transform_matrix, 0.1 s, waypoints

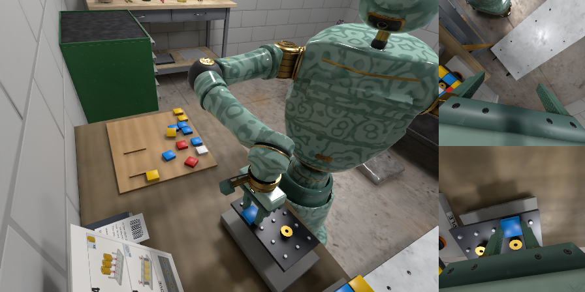R 538 -166 120, 0 0 -100, -54 -84 0, 37. L 506 356 257, 0 0 -100, 0 100 0, 110. Base. Camera 882 -148 625, -70 -25 -67, -40 91 7
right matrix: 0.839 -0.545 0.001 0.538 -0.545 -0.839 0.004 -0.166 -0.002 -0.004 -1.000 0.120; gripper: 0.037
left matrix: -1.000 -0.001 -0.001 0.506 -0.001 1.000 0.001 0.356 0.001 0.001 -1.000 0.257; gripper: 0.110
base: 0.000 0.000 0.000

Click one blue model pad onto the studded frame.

right matrix: 0.838 -0.545 0.000 0.538 -0.545 -0.838 0.004 -0.166 -0.002 -0.003 -1.000 0.113; gripper: 0.000
left matrix: -1.000 -0.001 0.000 0.506 -0.001 1.000 0.000 0.355 0.000 0.000 -1.000 0.257
base: 0.000 0.000 -0.001
